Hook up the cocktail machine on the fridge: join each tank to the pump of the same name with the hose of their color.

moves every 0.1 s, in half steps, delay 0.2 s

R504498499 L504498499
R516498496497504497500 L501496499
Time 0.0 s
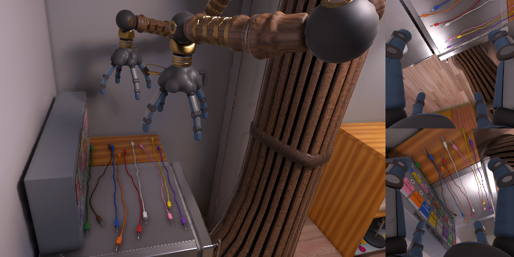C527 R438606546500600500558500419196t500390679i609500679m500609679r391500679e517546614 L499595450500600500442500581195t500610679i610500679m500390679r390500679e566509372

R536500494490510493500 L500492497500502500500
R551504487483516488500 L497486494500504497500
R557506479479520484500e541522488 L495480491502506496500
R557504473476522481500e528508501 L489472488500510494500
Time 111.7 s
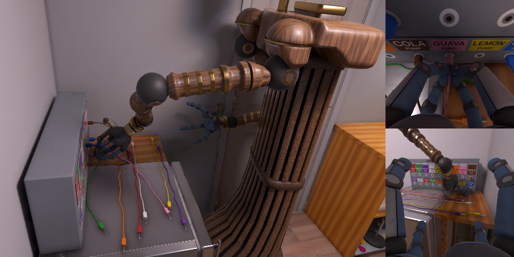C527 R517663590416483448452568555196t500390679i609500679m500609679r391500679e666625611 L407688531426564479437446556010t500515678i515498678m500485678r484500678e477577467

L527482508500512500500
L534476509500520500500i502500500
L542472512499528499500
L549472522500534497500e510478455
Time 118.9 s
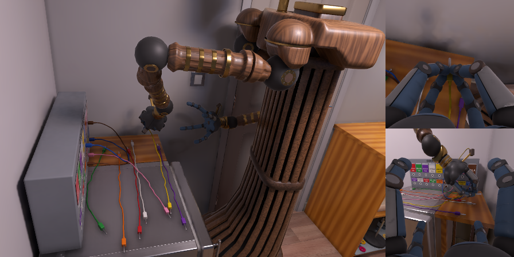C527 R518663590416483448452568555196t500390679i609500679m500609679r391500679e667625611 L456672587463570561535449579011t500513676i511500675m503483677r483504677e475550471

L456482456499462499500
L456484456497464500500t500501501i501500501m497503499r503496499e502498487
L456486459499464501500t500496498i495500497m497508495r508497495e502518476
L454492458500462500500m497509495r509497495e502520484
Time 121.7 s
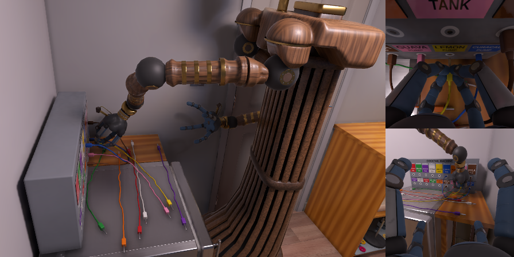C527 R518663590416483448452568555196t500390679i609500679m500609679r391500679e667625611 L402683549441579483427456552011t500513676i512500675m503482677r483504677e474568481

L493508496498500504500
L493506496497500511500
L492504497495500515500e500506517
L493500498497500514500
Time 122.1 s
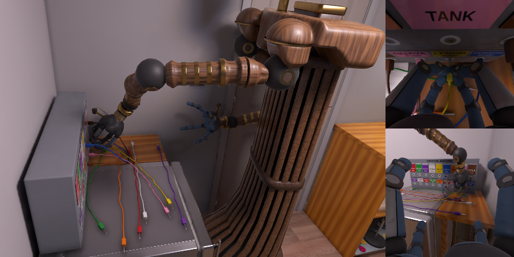C527 R518663590416483448452568555196t500390679i609500679m500609679r391500679e667625611 L399685548441579484427456553010t500512676i512499675m503482677r482504677e474569480

L496498498497500511500
Li497501499
hold
hold
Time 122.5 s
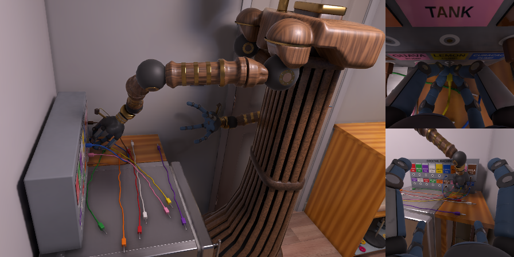C527 R518663590416483448452568555196t500390679i609500679m500609679r391500679e667625611 L397685548434573482432451554010t500512675i511499674m503482677r483503677e474570483

L501498499
hold
hold
hold
hold
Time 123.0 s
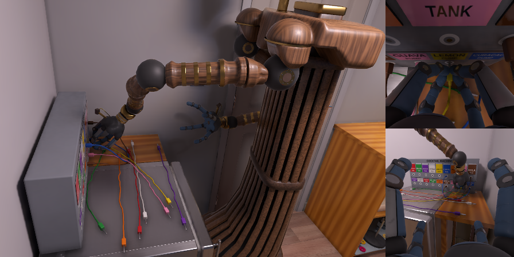C527 R518663590416483448452568555196t500390679i609500679m500609679r391500679e667625611 L397685548434573482432451554010t500512675i511499675m503482677r483504677e474570483

Lt500501501i500501500m497504498r505496498
Lt500504502i504501502m497500500r501496500
L499500496
L496500496t500499499i499500499m497506497r506497497
Lt500496498i495500497m498509496r509498495
hold
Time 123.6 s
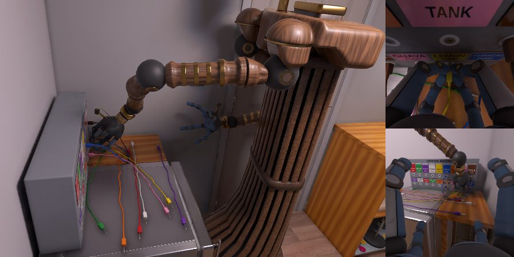C527 R518663590416483448452568555196t500390679i609500679m500609679r391500679e667625611 L397685548434573482432451554016t500515677i514500676m502480678r481502678e474570483

L499498496500500500500
Lt500502501i502501501m497504498r503498498
Lt500504502i504501503m497501500r501497500
Lt500503501i503501502m497502499r502497499
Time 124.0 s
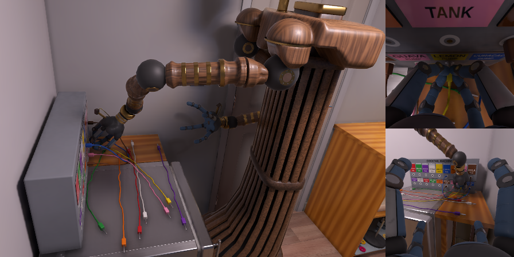C527 R518663590416483448452568555196t500390679i609500679m500609679r391500679e667625611 L397685547434573482431451554011t500512676i511499674m503481677r482503677e474570483

Lt500498499i497500499m498507497r507498497
L500500497t500493496i490500494m498515493r514498493
L499502499t500487492i481500487m498524486r523498486
L494502497t500488493i483500488m498523486r524497486
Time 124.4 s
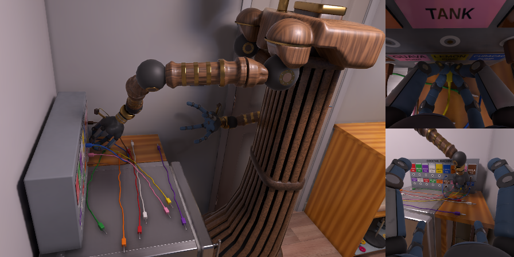C527 R518663590416483448452568555196t500390679i609500679m500609679r391500679e667625611 L397685547434573482431451554014t500514676i512500676m502481678r481502677e474570483

L493502496t500496498i491501494m498514492r515496492
L490502496t500493496i484501490m498520488r520496488
L490502496t500490493i480502486m497524484r524495484e502512496
L492502497e503516492
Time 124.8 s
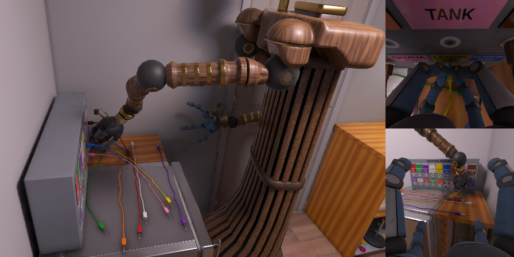C527 R518663590416483448452568555196t500390679i609500679m500609679r391500679e667625611 L396685547434573482432451554007t500510674i511498674m503483677r484505676e474571483

L494502497e503512492
Li481502487
hold
hold
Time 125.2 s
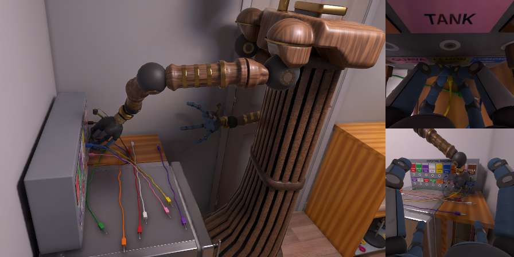C527 R518663590416483448452568555196t500390679i609500679m500609679r391500679e667625611 L396685547434573482432451554006t500509674i510498674m502484676r484505676e474573482

L497502497t500495496i489501493m499514492r514497492
L499502499t500499500i499500500m500501500r501500500
L497500497t500501500i501500500m500499500r499500500
Lt500501500i502500500m500499500r499500500
L497498497t500502500i502501500m500499500r498500500
L504498499t500499500i499501500m500501500r501500500
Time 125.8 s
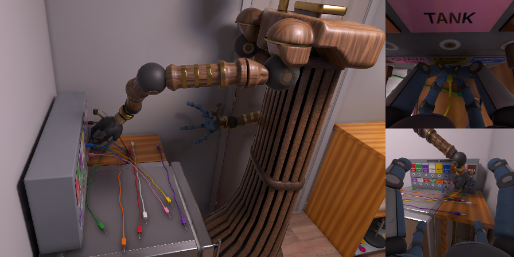C527 R518663590416483448452568555196t500390679i609500679m500609679r391500679e667625611 L396685547434573482432451554009t500510674i511498674m503482677r483505676e474573482

L522504506498500507500t500505500i505501500m499496499r496499500
L542510512497500511500t500506504i506502504m497500501r495494502
L553512516497498514500t500508505i504502505m497501502
L552512514495498515500t500506503i502501504m498506502r496496502
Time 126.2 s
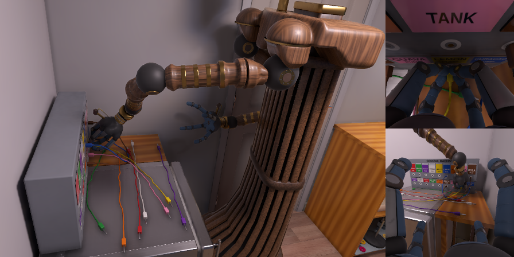C527 R518663590416483448452568555196t500390679i609500679m500609679r391500679e667625611 L397686547432571481433450554012t500512674i513498674m503480677r481506676e474573482

L534508509i502500501m499504501
L514502503t500499500i498500499m500501499r501500500
L501500499t500496499i496500498m500501498r503500499
L499500499t500498500i498500500m500502500r502500500
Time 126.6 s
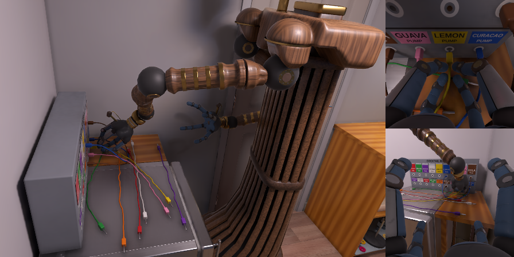C527 R518663591416483448452568555196t500390679i609500679m500609679r391500679e667625611 L406688550426565479437446555019t500521679i518500679m500483679r476500679e475577485

L492498497t500496501i497500501r504500501
L486498494t500496501i498500501
L482498492r505500500
L480498491r506500500e502510493
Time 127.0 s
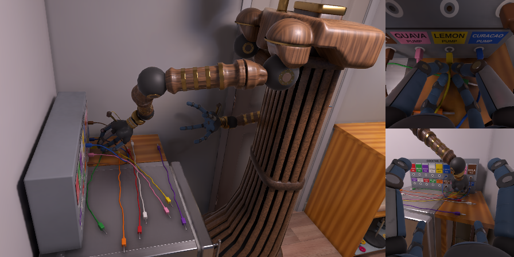C527 R518663590416483448452568555196t500390679i609500679m500609679r391500679e667625611 L405688550427565479437446555015t500518678i516500678m500484679r478500678e475577485

L476498489t500498499i499503500m500505498r504500498e503518489
L471498487e503520489
L465498484m501505498e503512489
L462500481
